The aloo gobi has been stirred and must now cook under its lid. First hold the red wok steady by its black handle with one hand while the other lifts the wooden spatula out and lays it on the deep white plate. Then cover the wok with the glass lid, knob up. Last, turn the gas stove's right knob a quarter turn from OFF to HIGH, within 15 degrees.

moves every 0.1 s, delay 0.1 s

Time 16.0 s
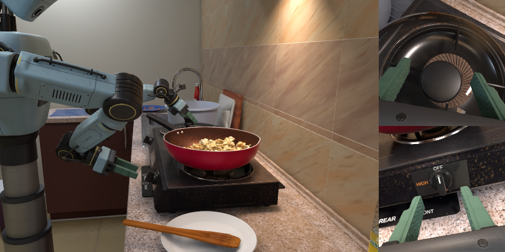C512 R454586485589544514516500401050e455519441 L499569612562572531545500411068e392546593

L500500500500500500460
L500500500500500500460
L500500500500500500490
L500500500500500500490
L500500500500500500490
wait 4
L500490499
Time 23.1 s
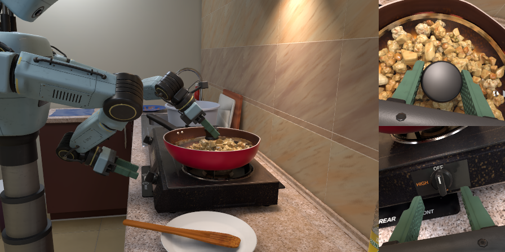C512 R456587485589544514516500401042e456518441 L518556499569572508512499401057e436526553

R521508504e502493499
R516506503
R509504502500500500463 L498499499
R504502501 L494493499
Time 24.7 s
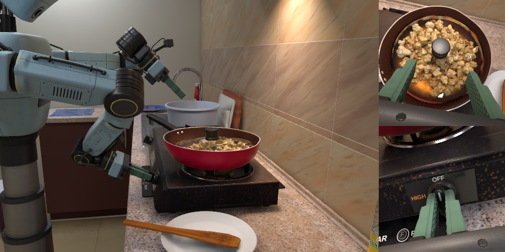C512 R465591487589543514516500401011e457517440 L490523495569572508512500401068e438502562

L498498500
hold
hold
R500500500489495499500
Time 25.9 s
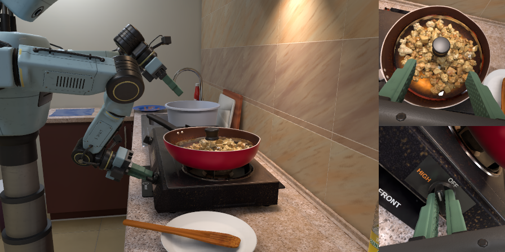C512 R465591487589543515546418465011e454509450 L489522495569572508512500401068e438500562

R500500500475489496500
R500499500487494498500e499499502
hold
hold
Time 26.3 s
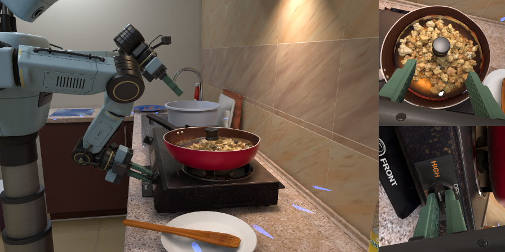C512 R465591487589544515543410507011e454509450 L489522495569572508512500401068e438501562

hold
hold
hold
hold
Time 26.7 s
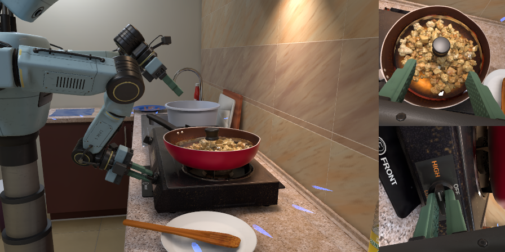C512 R465591487589544515543410508011e454509449 L489522495569572508512500401068e438501562

hold
hold
R500498500499500500525
hold
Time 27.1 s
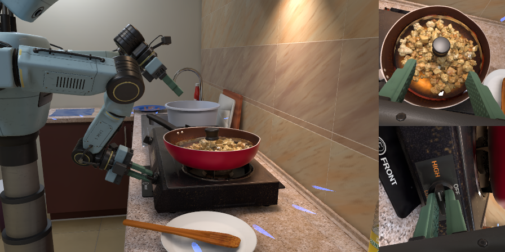C512 R465591487589544515543410507011e454509449 L489522495569572508512500401068e438501562

hold
hold
R500501500
hold
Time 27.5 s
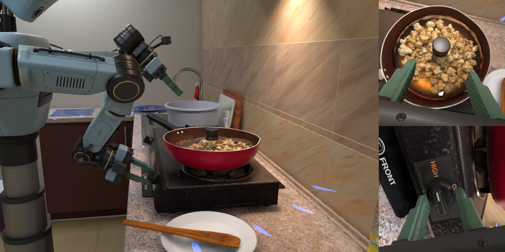C512 R465590487589544515543410508036e454509449 L489522495569572508512500401068e438501562

R496499499
R488495498
R479490496
R472486492
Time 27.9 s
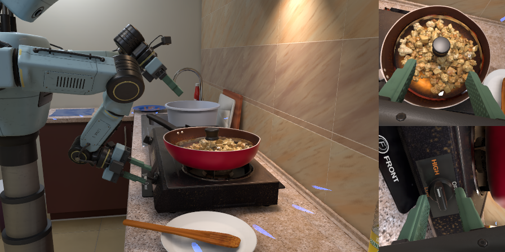C512 R461589486589544515543410508036e454509450 L489522495569572508512500401068e438501562

R471485488500501500522
R474487486
R480490487500500499536
R487493491
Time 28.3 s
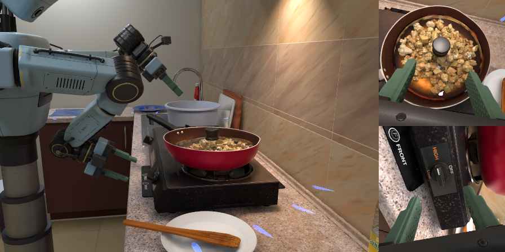C512 R449582480589544514543410508072e453510451 L489522495569572508512500401068e438501562

R492496495500500500500
hold
hold
R500500499
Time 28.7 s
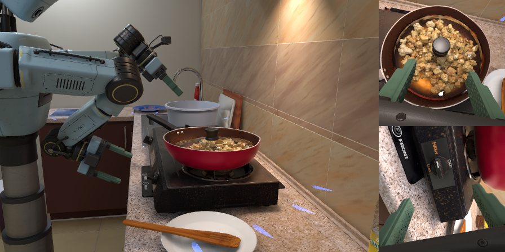C512 R446581479589544515543410508080e453510451 L489522495569572508512500401068e438501562

hold
R500500500
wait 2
R500501500
hold
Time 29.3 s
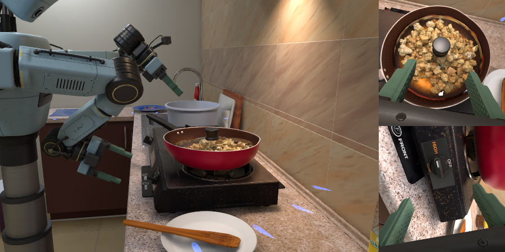C512 R446581479589544514543410508080e453510451 L489522495569572508512500401068e438501562

hold
hold
hold
hold
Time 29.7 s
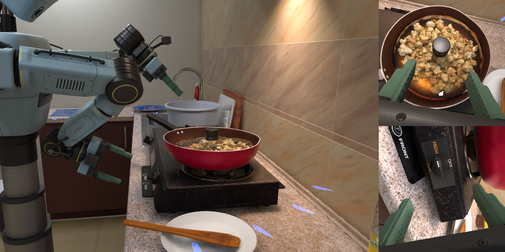C512 R446581479589544514543410508080e453510451 L489522495569572508512500401068e438501562

hold
hold
hold
hold
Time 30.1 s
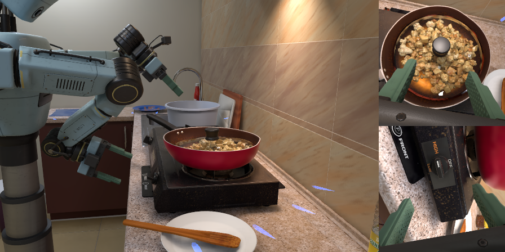C512 R446581479589544514543410508080e453510451 L489522495569572508512500401068e438501562

done
